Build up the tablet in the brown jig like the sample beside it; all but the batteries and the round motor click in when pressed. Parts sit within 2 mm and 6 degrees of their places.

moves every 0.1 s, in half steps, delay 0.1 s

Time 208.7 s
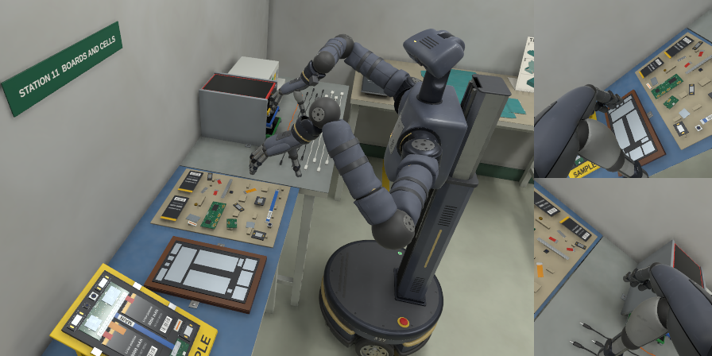C537 R523671579500600500402500521096t515488623i521606624m504606625r487607622l472604602e576634650 L511656470500600500598500479096t515512623i521394624m504394625r487393622l472396602e577658419

hold
R500496500 L500496500
R500488500e500488500 L500488500e500488500
R500474500e500474500 L500474500e502474500
R502464500e500462500 L502462500e502462500
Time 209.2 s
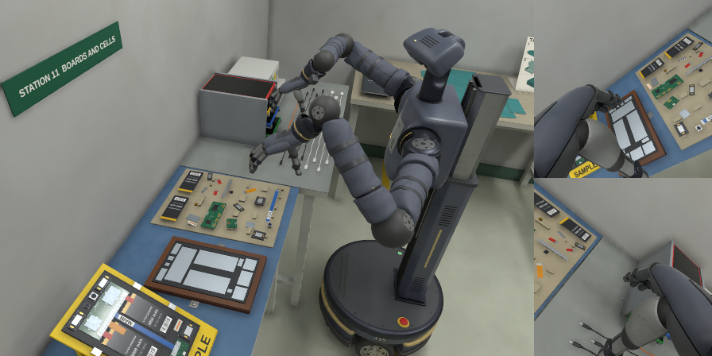C537 R523669580500600500402500521096t515488623i521606624m504606625r487607622l472604602e576633650 L510654470500600500598500479096t515512623i521394624m504394625r487393622l472396602e577657419

R502454500e500456500 L502454500e498458500
R500446500e500452500 L500446502e493454504
R500448500e500452500 L500448502e495454503
R500452500e500454500 L500452500e498454500
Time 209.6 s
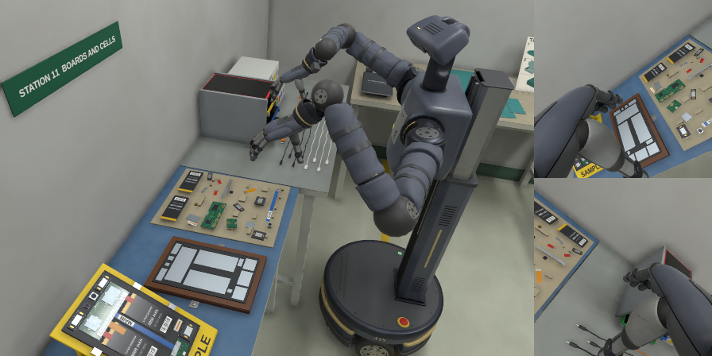C537 R523659579500600500402500521096t515488623i521606624m504606625r487607622l472604602e576623650 L511644470500600500598500479096t515512623i521394624m504394625r487393622l472396602e576648420

R500454500e500456500 L500456500e500454500
R500456500e500456500 L500456500e500456500
R500458502e500456500 L500458500e502456500
R500456502e500456500 L500456500e500456500
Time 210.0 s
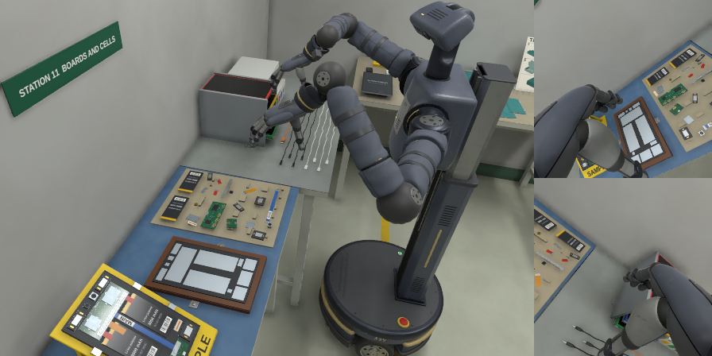C537 R523649579500600500402500521096t515488623i521606624m504606625r487607622l472604602e576613649 L511634470500600500598500479096t515512623i521394624m504394625r487393622l472396602e576638420

R500458500e500456500 L500456500e502456500
R500456500e500456500 L500456500e500456500
R500456500e500456500 L502458500e502456500
R500458500e500458500 L502458502e502456500
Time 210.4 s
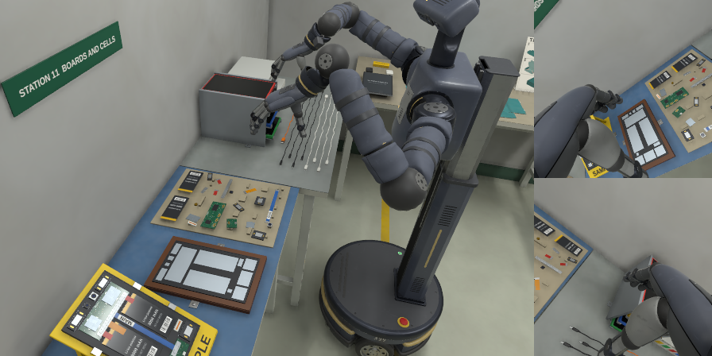C537 R523641579500600500402500521096t515488623i521606624m504606625r487607622l472604602e576604649 L510625470500600500598500479096t515512623i521394624m504394625r487393622l472396602e576629420

R502458500e500460500 L500458502e500458500
R502460500e500460500 L500460500e500460500
R500468500e500464502 L500468500e505462497
R500480500e498474502 L500480500e509470496
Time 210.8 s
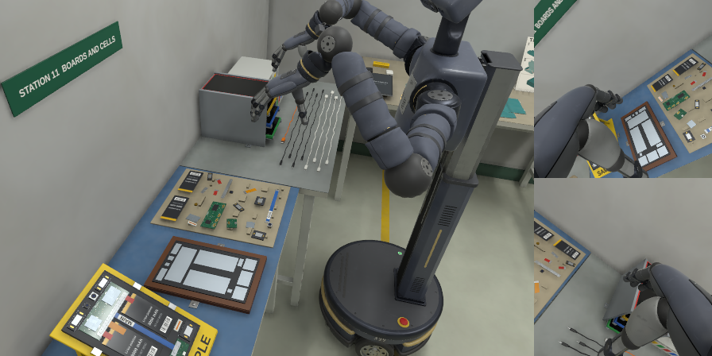C537 R523630579500600500402500521096t515488623i521606624m504606625r487607622l472604602e576595649 L511615470500600500598500479096t515512623i521394624m504394625r487393622l472396602e576620420

Re498490502
hold
hold
hold
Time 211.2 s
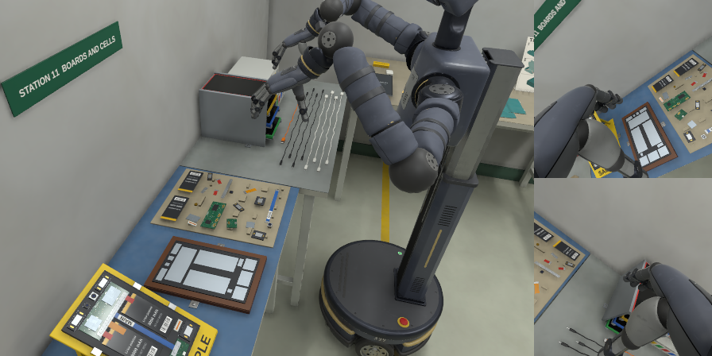C537 R523629579500600500402500521096t515488623i521606624m504606625r487607622l472604602e576592650 L511614470500600500598500479096t515512623i521394624m504394625r487393622l472396602e577616419

hold
B500500501
B499500506
B498500515
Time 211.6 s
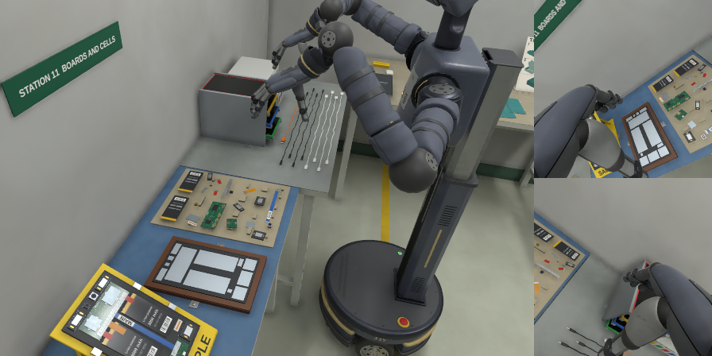C537 R523629579500600500402500521096t515488623i521606624m504606625r487607622l472604602e576592650 L511614470500600500598500479096t515512623i521394624m504394625r487393622l472396602e577616419

B497500526
L503498495 B497500536
R501498496 B495500545
B494500553
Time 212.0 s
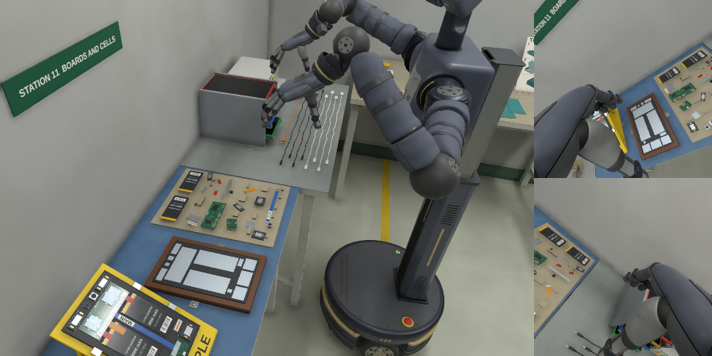C537 R521629569500600500401500513096t515488623i521606624m504606625r487607622l472604602e570592644 L519614458500600500599500487096t515512623i521394624m504394625r487393622l472396602e587616415

B493500560
L504498499 B493500566
B492499572
R502500498 L502500498 B492499576
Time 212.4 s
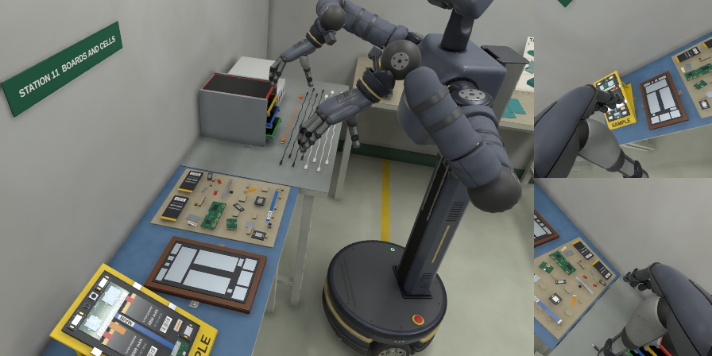C537 R522629545500600500400500494096t515488623i521606624m504606625r487607622l472604602e556591629 L540614436500600500600500506096t515512623i521394624m504394625r487393622l472396602e614616406

B492499579
L502500500 B491499580
B491499581
B491499580
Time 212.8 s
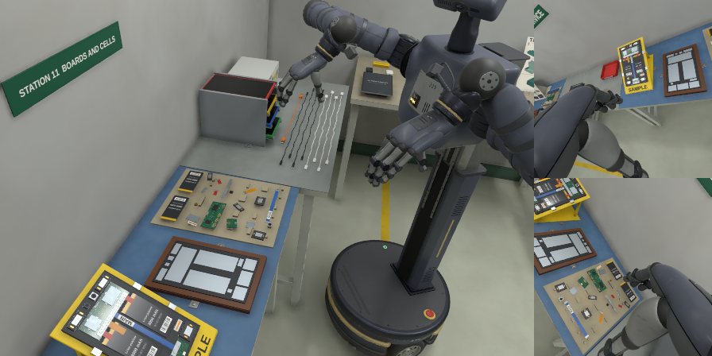C537 R529629515500600500404500470096t515488623i521606624m504606625r487607622l472604602e542591606 L572614413500600500596500530096t515512623i521394624m504394625r487393622l472396602e651616402

B491499577
B492499573
B493499569
B493499563
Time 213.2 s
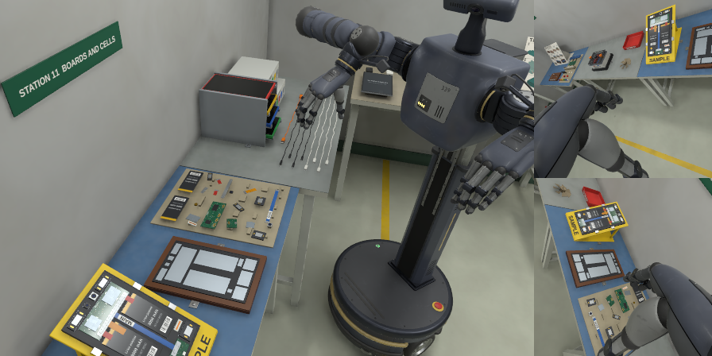C537 R543629489500600500414500449096t515488623i521606624m504606625r487607622l472604602e534591580 L608614400500600500586500551096t515512623i521394624m504394625r487393622l472396602e687616407

B494499556
R498498502 L498498502 B495500548
B496500539
R497500503 B496500530
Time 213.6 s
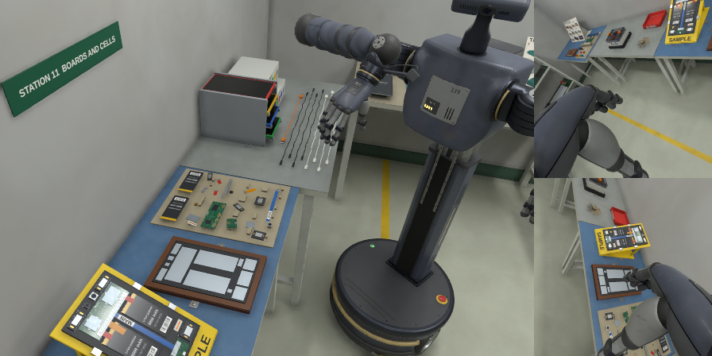C537 R554629474500600500422500437096t515488623i521606624m504606625r487607622l472604602e532591560 L632614396500600500578500563096t515512623i521394624m504394625r487393622l472396602e713616417

L496500501 B498500521
B499500511
R497500503 L496500501 B505500503
B517500501
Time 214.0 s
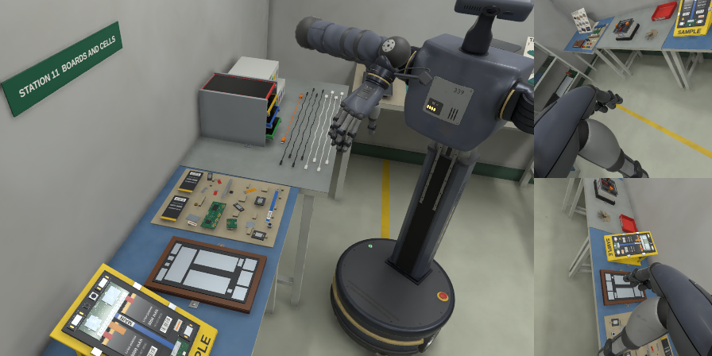C537 R560629468500600500427500432096t515488623i521606624m504606625r487607622l472604602e533591552 L643614396500600500573500568096t515512623i521394624m504394625r487393622l472396602e722616421

L494500499 B533500503
R492506492 B545500506
B553500508
B555500508
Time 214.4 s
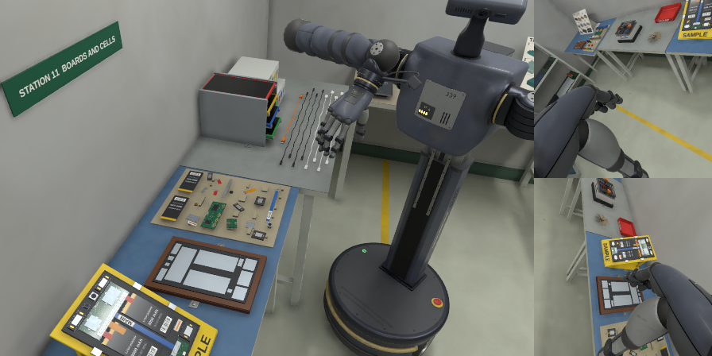C537 R549629458500600500427500432096t515488623i521606624m504606625r487607622l472604602e523591544 L632614386500600500573500568096t515512623i521394624m504394625r487393622l472396602e713616413

B550500507
B539500506
B524500504
hold
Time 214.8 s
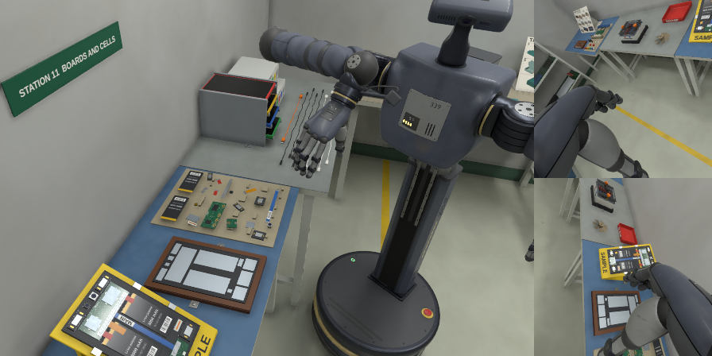C537 R535630441500600500428501430096t515488623i521606624m504606625r487607622l472604602e508592526 L620614370500600500572499570096t515512623i521394624m504394625r487393622l472396602e700616400

B501500500
B500500498
B502500498
B504500498
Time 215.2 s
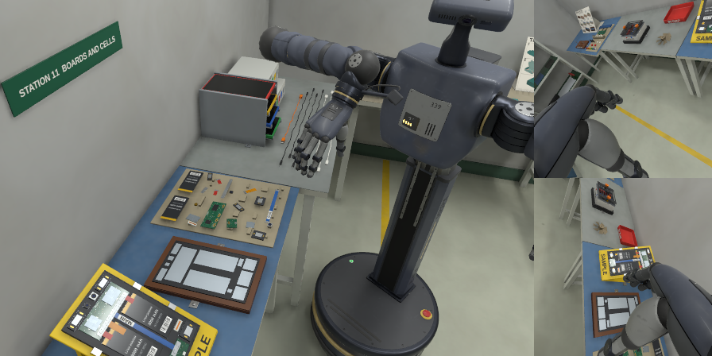C537 R536628442500600500429500430096t515488623i521606624m504606625r487607622l472604602e506592524 L621613371500600500571500570096t515512623i521394624m504394625r487393622l472396602e699616398

B505500499
B505500500
B506500501
B507500501
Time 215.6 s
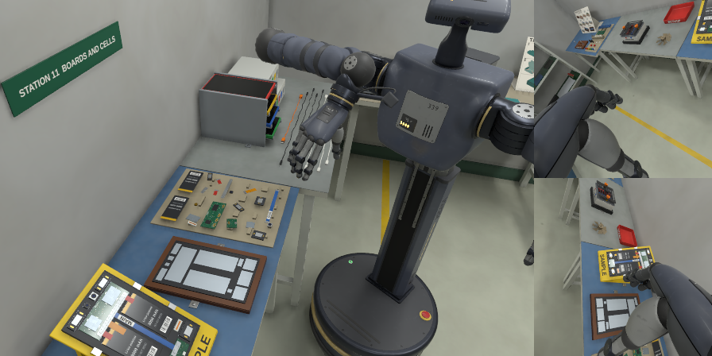C537 R534629440500600500428500430096t515488623i521606624m504606625r487607622l472604602e505592523 L618614369500600500572500570096t515512623i521394624m504394625r487393622l472396602e698616397

B507500501
B508500501
B509500502
B510500502
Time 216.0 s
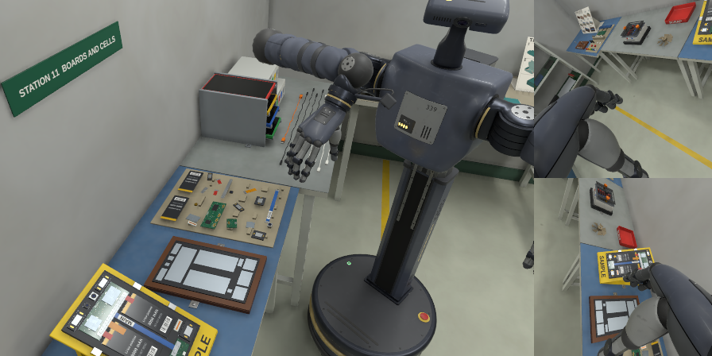C537 R532629437500600500429500430096t515488623i521606624m504606625r487607622l472604602e503592521 L617614367500600500571500570096t515512623i521394624m504394625r487393622l472396602e696616395

B510500501
B510500501
B510500501
B510500502
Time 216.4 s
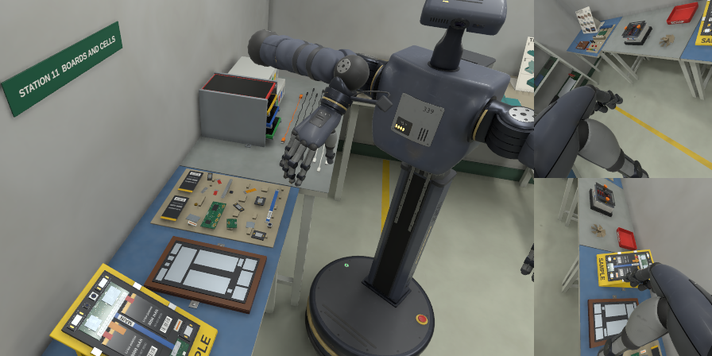C537 R529629434500600500429500430096t515488623i521606624m504606625r487607622l472604602e500592517 L614614364500600500571500570096t515512623i521394624m504394625r487393622l472396602e693616392

B511500501
B511500501
B511500501
B510500502
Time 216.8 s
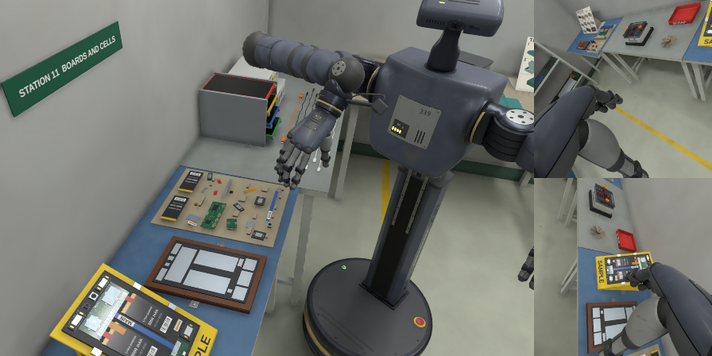C537 R526629430500600500429500429096t515488623i521606624m504606625r487607622l472604602e496592513 L611614360500600500571500571096t515512623i521394624m504394625r487393622l472396602e690616389

B510500501
B510500501
B510500501
B510500501
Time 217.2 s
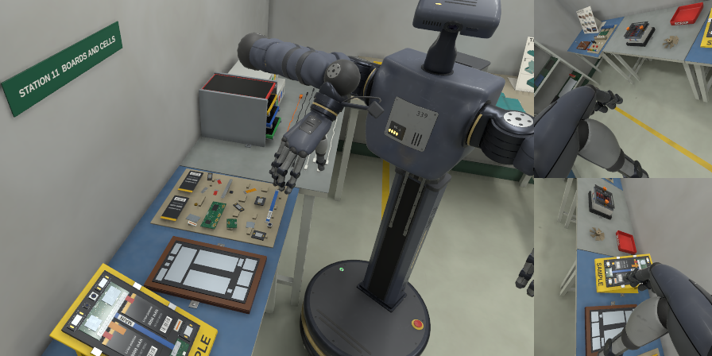C537 R523629427500600500429500429096t515488623i521606624m504606625r487607622l472604602e493592510 L609614357500600500571500571096t515512623i521394624m504394625r487393622l472396602e688616386

B509500501
B508500501
B508500501
B507500501
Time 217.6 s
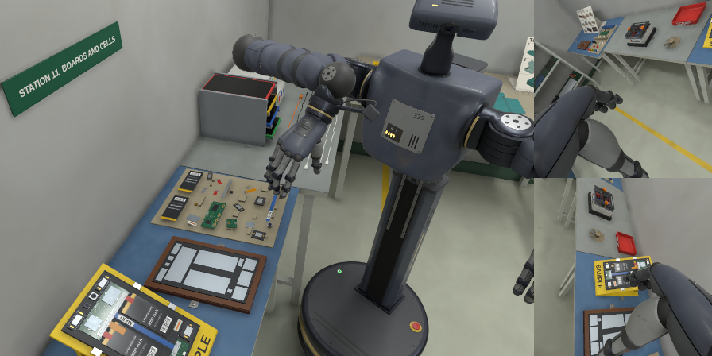C537 R521629424500600500430500429096t515488623i521606624m504606625r487607622l472604602e490592507 L607614354500600500570500571096t515512623i521394624m504394625r487393622l472396602e685616384

B506500501
B506500500
B505500500
B504500500
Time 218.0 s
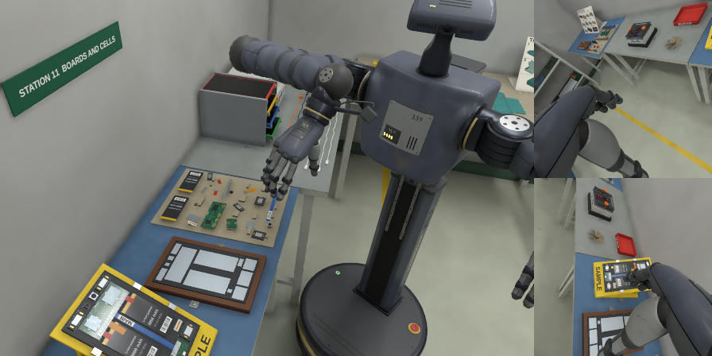C537 R519629421500600500430500429096t515488623i521606624m504606625r487607622l472604602e488592504 L605614352500600500570500571096t515512623i521394624m504394625r487393622l472396602e684616382

hold
B502500500
hold
hold
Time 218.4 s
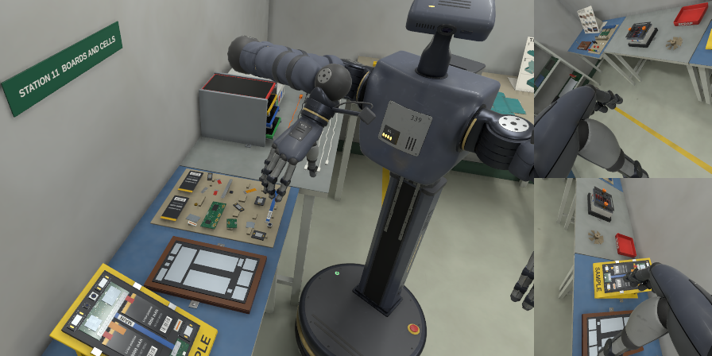C537 R518629421500600500430500429096t515488623i521606624m504606625r487607622l472604602e487592503 L604614352500600500570500571096t515512623i521394624m504394625r487393622l472396602e683616381

hold
hold
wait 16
B500500496
B500500490
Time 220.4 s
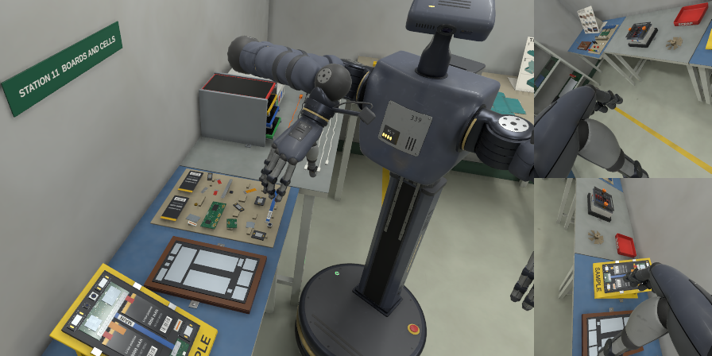C537 R518629421500600500430500429096t515488623i521606624m504606625r487607622l472604602e487592503 L604614352500600500570500571096t515512623i521394624m504394625r487393622l472396602e683616381

B500500482
B500500476
R497500503 B500500470
L496500501 B500500464
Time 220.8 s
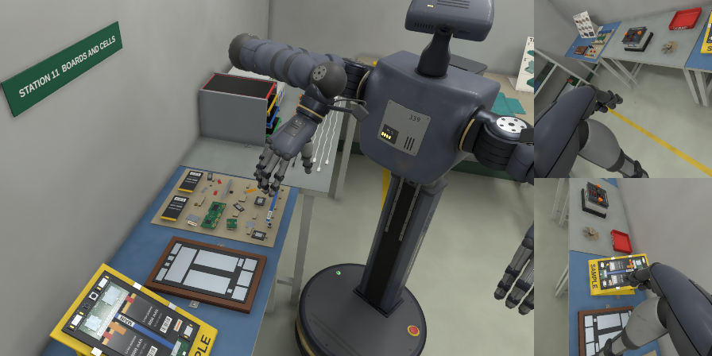C537 R515629425500600500427500432096t515488623i521606624m504606625r487607622l472604602e487592509 L597614352500600500573500568096t515512623i521394624m504394625r487393622l472396602e677616378

B500500457
B500500451
B500500446
L498498502 B500500442
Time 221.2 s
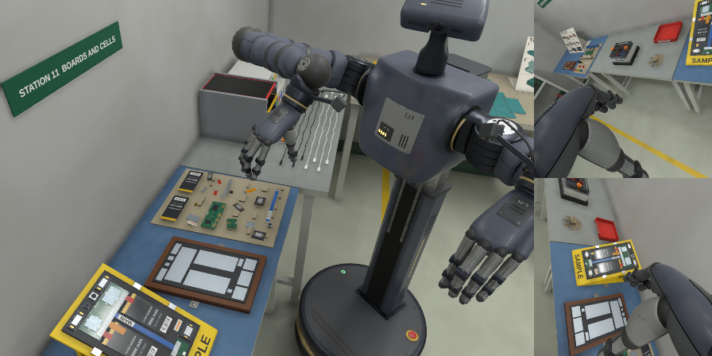C537 R505629438500600500419500442096t515488623i521606624m504606625r487607622l472604602e489592525 L578614355500600500581500558096t515512623i521394624m504394625r487393622l472396602e660616371

B500500437
R500500502 B500500432
B500500428
B500500425
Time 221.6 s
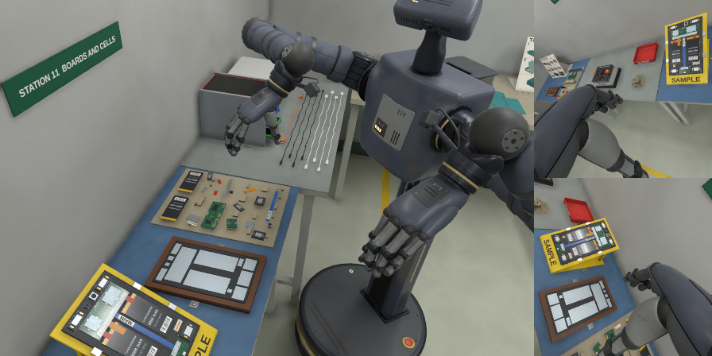C537 R496629456500600500410500456096t515488623i521606624m504606625r487607622l472604602e495592548 L555614363500600500590500544096t515512623i521394624m504394625r487393622l472396602e634616364

B500500422
R500500502 L500500502 B500500420
B500500418
R500498502 B500500416
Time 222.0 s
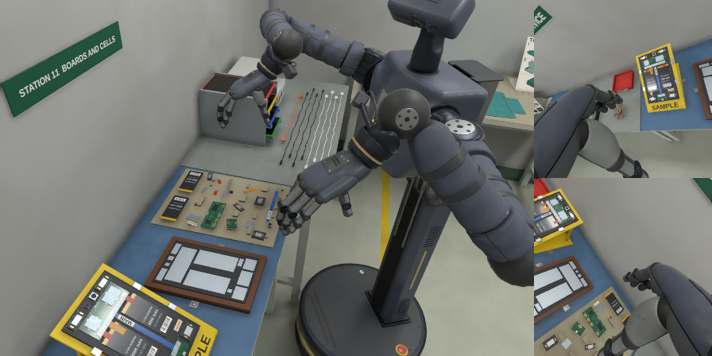C537 R488629488500600500402500480096t515488623i521606624m504606625r487607622l472604602e508592574 L520614383500600500598500520096t515512623i521394624m504394625r487393622l472396602e601616363

R500498502 L500498502 B500500414
B500500414
B500500415
B500500416
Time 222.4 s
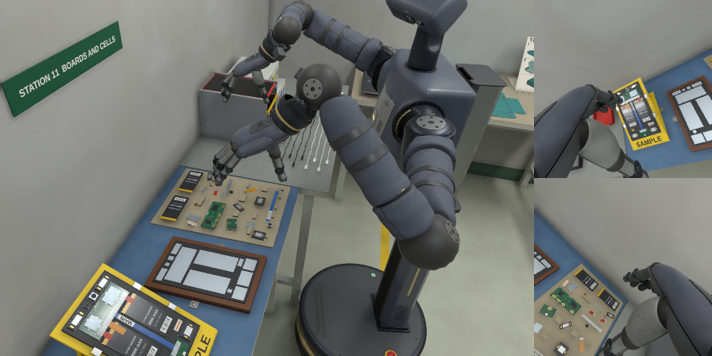C537 R488629521500600500400500506096t515488623i521606624m504606625r487607622l472604602e530592599 L492614411500600500600500494096t515512623i521394624m504394625r487393622l472396602e565616371

B500500417
B500500418
B500500421
B500500424
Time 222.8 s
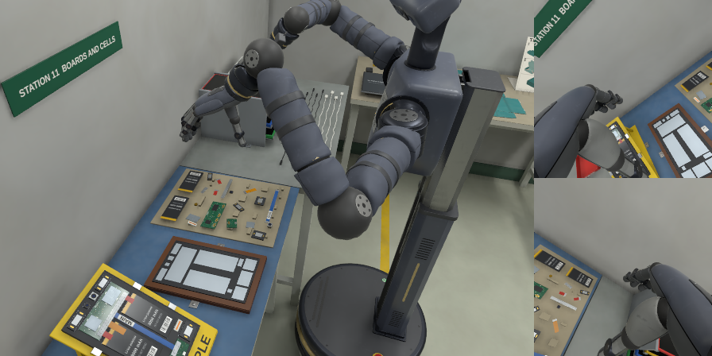C537 R496629552500600500405500531096t515488623i521606624m504606625r487607622l472604602e556592616 L473614444500600500595500470096t515512623i521394624m504394625r487393622l472396602e534616387

B500500427
B500500431
B500500435
L502500498 B500500440
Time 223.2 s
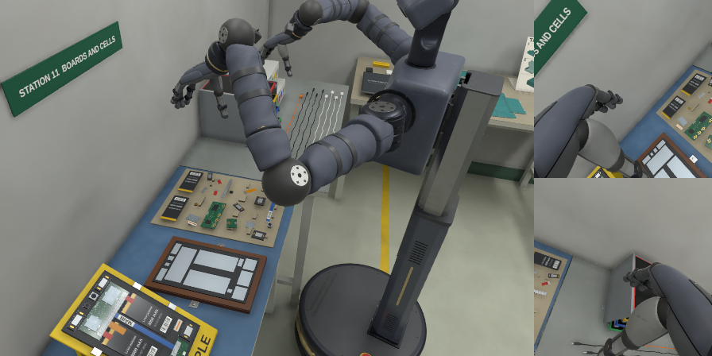C537 R509629577500600500414500551096t515488623i521606624m504606625r487607622l472604602e582592626 L463614477500600500586500449096t515512623i521394624m504394625r487393622l472396602e510616407

R500500498 B500500445
B500500451
B500500456
L500500498 B500500462
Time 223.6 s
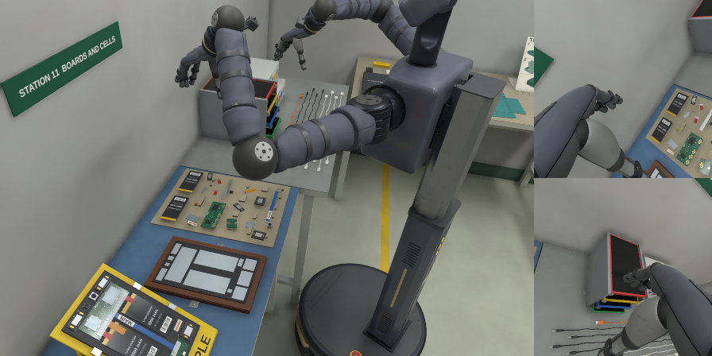C537 R523629593500600500424500565096t515488623i521606624m504606625r487607622l472604602e603592630 L461614502500600500576500435096t515512623i521394624m504394625r487393622l472396602e495616426

B500500468
R500500498 B500500475
L500500498 B500500481
B500500488
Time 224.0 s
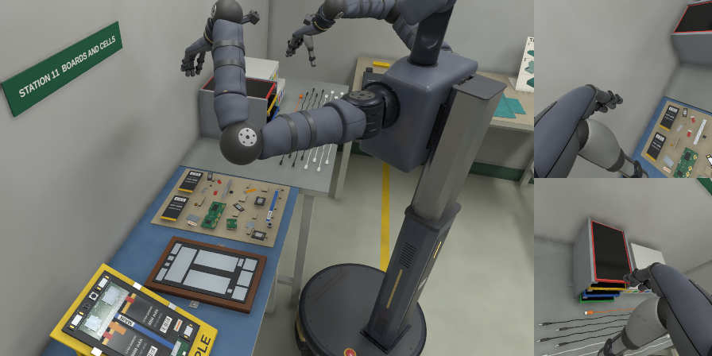C537 R532629601500600500431500572096t515488623i521606624m504606625r487607622l472604602e616592630 L461614517500600500570500428096t515512623i521394624m504394625r487393622l472396602e488616438

L499500496 B500500494
R500500498
hold
hold
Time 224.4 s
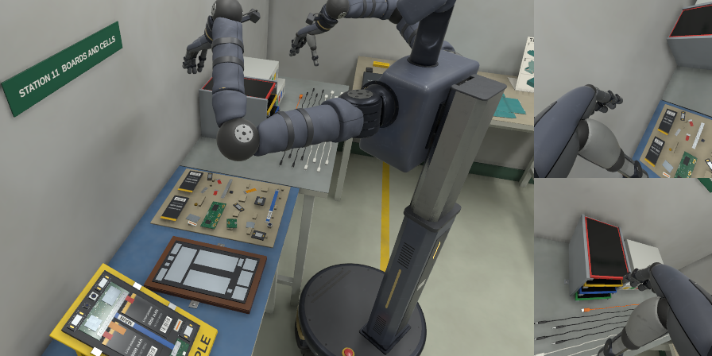C537 R535629603500600500432500574096t515488623i521606624m504606625r487607622l472604602e619592630 L461614520500600500568500427096t515512623i521394624m504394625r487393622l472396602e487616441

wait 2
Li499500500m500504500
Li498500500m500524497r500516501l500505502
Li496500500m501550480r500543492l502529507
Li495500500m502554456r502562465l506558491
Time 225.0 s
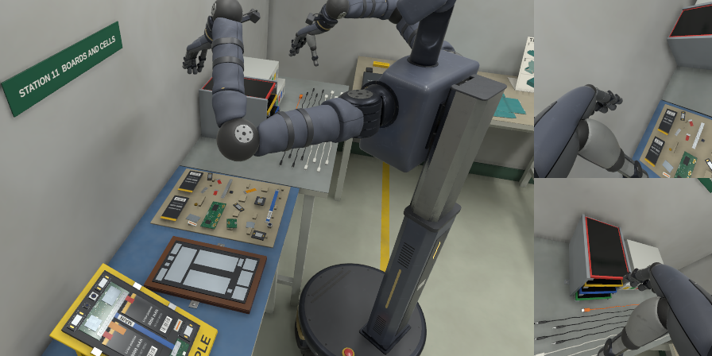C537 R535629603500600500432500574096t515488623i521606624m504606625r487607622l472604602e618592630 L461614520500600500568500427096t515512623i520394624m504402625r488397622l472397603e487616441

Lm502533457r503547448l507558463
Lm501512474l505532455
hold
Lm500501495l500499487
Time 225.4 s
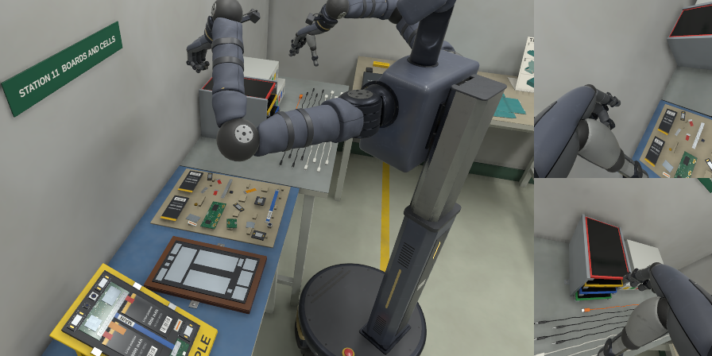C537 R535629603500600500432500573096t515488623i521606624m504606625r487607622l472604602e618592630 L461614520500600500568500427071t515512623i515396624m506455579r490460574l479463573e487616441

Lr500499496
L500500502r500499496l500500497
L499504504r500500498
L498508511500500502500r500500499
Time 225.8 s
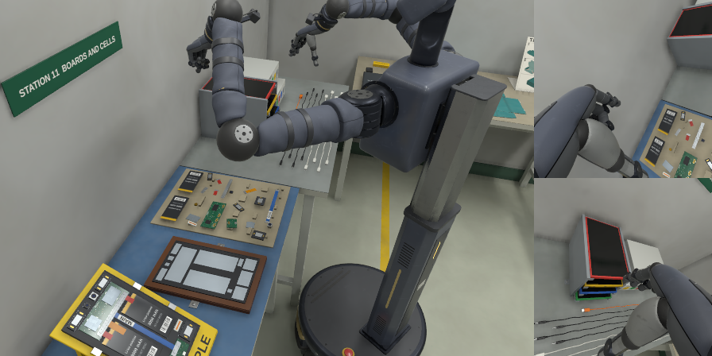C537 R535629603500600500432500573096t515488623i521606624m504606625r487607622l472604602e618592630 L461614520500600500568500427071t515512623i515396624m506456574r490460567l479461560e487616441

L498514519498502502500e492510512
Re500500500 L496520526499502504500e490518521
L494526530499502504500e489524525
L494532536501502504500e490524527
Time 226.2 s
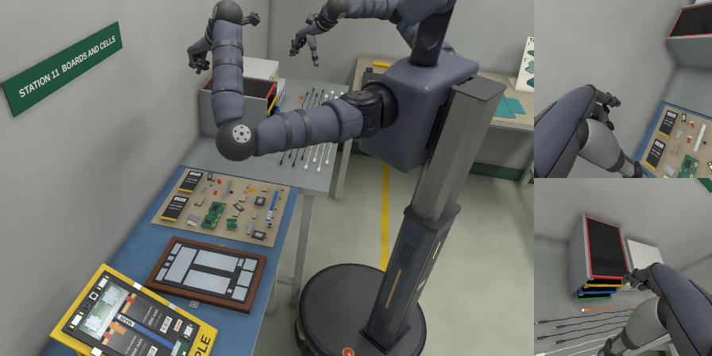C537 R535629603500600500432500574096t515488623i521606624m504606625r487607622l472604602e618592630 L461617524498600500567501426071t515512623i515396624m506456574r490460566l479461560e485618443

L495538540501502504500e490536527
L495544542501502504500e491542531
L497550542503502503500e494548530
L497556542505500503500e498556529
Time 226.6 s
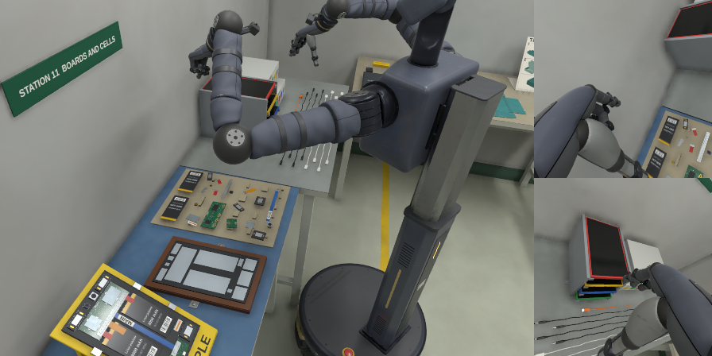C537 R535629603500600500432500574096t515488623i521606624m504606625r487607622l472604602e618592630 L459624531496600500566503425071t515512623i515396624m506456574r490460566l479461560e483625450

L499562539505498503500e503566530
L498568537506498501500e509572529
L499574531508496500500e517578523
L499578523508492498500e524582517
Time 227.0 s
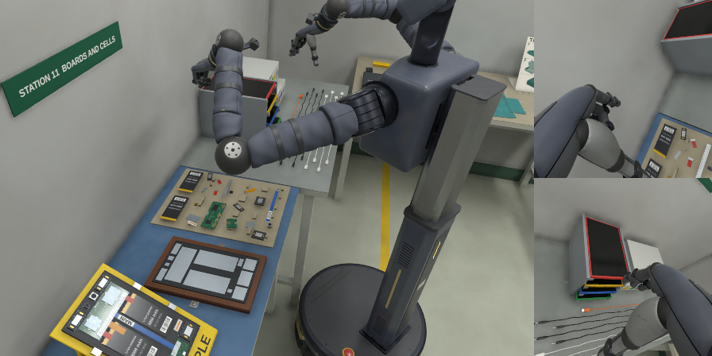C537 R535629603500600500432500574096t515488623i521606624m504606625r487607622l472604602e618592630 L459638541494600504566507425071t515512623i515396624m506456574r490460566l479461560e484639456

L501582512508488498500e534584513
L500586502507486496500e543586507
L500588492507484496500e551584499
L498588480505480495500e558580493
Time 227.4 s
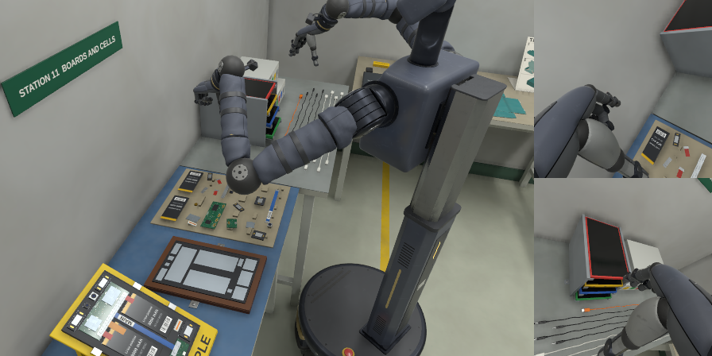C537 R535629603500600500432500574096t515488623i521606624m504606625r487607622l472604602e618592630 L459656545496599510572510431071t515512623i515396624m506456574r490460566l479461560e491657459

L499590469503478495500e563576490
L501588459501476496500e568570484
L503588448499474494500e573560479
L503582440497474495500e574550475
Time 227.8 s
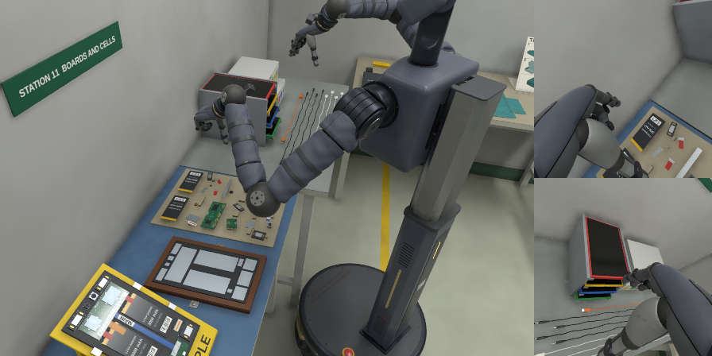C537 R535629603500600500432500574096t515488623i521606624m504606625r487607622l472604602e618592630 L458675538498599512583509444071t515512623i515396624m506456574r490460566l479461560e505674456

L505578433495474497500e574544473
L506572429493476497500e572538473
L509566430491478498500e566528475
L511556432491478498500e560520476
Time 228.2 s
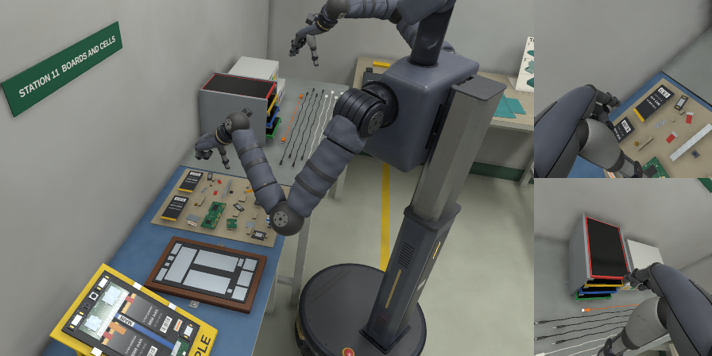C537 R535629603500600500432500573096t515488623i521606624m504606625r487607622l472604602e618592630 L459691526499600510591505459071t515512623i515396624m506456574r490460566l479461560e521684450

L512548436491480498500e553514480
L510538444491484498500e545510484
L508530455491488498500e534506486
L507522468494492499500e524504488
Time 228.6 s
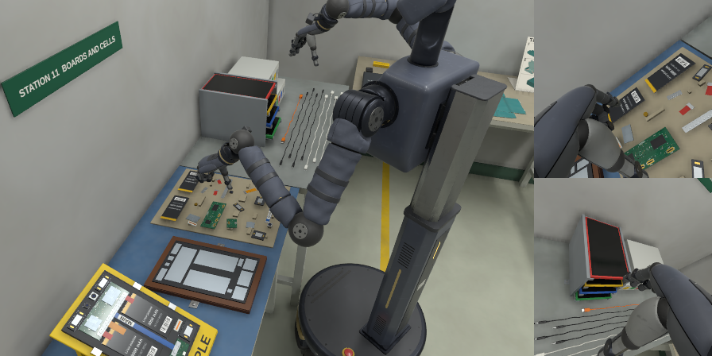C537 R535629603500600500432500574096t515488623i521606624m504606625r487607622l472604602e618592630 L461703510500600503597501475071t515512623i515396624m506456574r490460566l479461560e533687445

L506512480496494501500e515504493
L502504491e508502498
hold
L500500500
